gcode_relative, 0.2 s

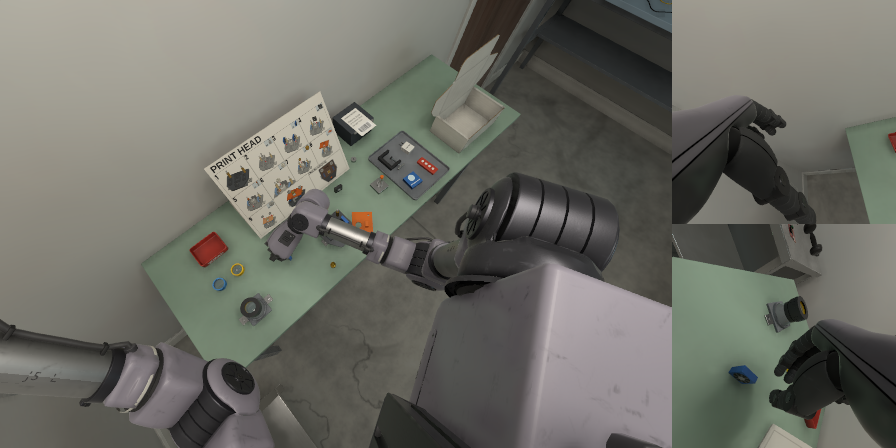R 444 -220 928, 45 -3 -89, 5 100 -1, 17, tips 15 31 124, 22 63 126, 5 62 125, -11 40 66, -27 38 59. L 607 140 1349, 0 0 -100, -100 0 0, 96, tips 15 12 123, 26 -105 124, 5 -106 125, -16 -106 122, -40 -102 103. Base. Head -66 68. Camera 183 -52 1764, 15 -34 -93, -92 -40 0

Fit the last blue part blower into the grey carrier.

T1 G91 G1 X3.8 Y5.1 Z-6.7 A-0.6 B-1.0 C5.0 S16.9
